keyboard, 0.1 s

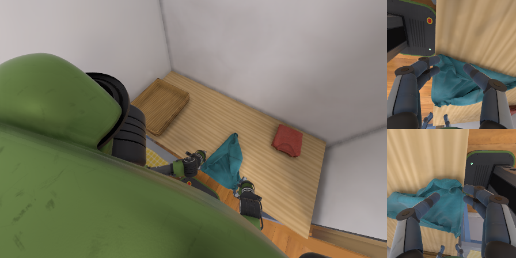R 270 854 48, 1 99 15, -47 14 -87, 44, tips 0 -31 145, 12 30 146, -12 30 147. L 52 853 200, 16 99 6, 47 -13 87, 44, tips 0 31 145, 12 -30 146, -12 -30 147. Base. Camera 924, 0 89 46, 100 0 0

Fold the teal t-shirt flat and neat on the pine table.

R> d1 r2 w2 e1 x1 L> d8 r2 w8
